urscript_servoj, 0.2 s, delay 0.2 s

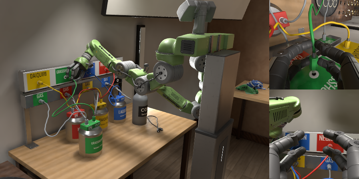R joints -43 -25 33 121 -59 -41 149, 498 4 442, 93 13 34, 12 -99 5, 33, tips 18 -25 147, 18 25 147, -18 25 146, -18 -25 147. L joints -7 54 43 18 77 140 20, 682 307 387, 5 71 -70, 3 70 71, 1, tips 18 7 147, 18 -11 147, -18 -13 145, -18 13 145. Torso joints 705. Base. Camera -502 1256 767, 57 -77 -28, -80 -60 4
servoj([-0.7531, -0.4415, 0.5738, 2.1034, -1.0283, -0.7190, 2.6038]) # right
rq_move(187) # right
set_thumb([0.018, -0.025, 0.147]) # right
set_index([0.018, 0.025, 0.147]) # right
set_middle([-0.018, 0.025, 0.146]) # right
set_ring([-0.018, -0.025, 0.147]) # right
servoj([-0.1169, 0.9461, 0.7477, 0.3157, 1.3437, 2.4504, 0.3536]) # left
rq_move(252) # left
set_thumb([0.018, 0.007, 0.147]) # left
set_index([0.018, -0.011, 0.147]) # left
set_middle([-0.018, -0.013, 0.145]) # left
set_ring([-0.018, 0.013, 0.145]) # left
set_torso([0.705])
set_base([0.000, 0.000, 0.0000])

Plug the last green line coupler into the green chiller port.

servoj([-0.7515, -0.4410, 0.5742, 2.1020, -1.0268, -0.7175, 2.6026]) # right
rq_move(188) # right
servoj([-0.1154, 1.0387, 0.6260, 0.3163, 1.3836, 2.4078, 0.4070]) # left
rq_move(255) # left
set_thumb([0.018, -0.031, 0.117]) # left
set_index([0.018, 0.042, 0.101]) # left
set_middle([-0.018, 0.032, 0.109]) # left
set_ring([-0.018, -0.033, 0.109]) # left
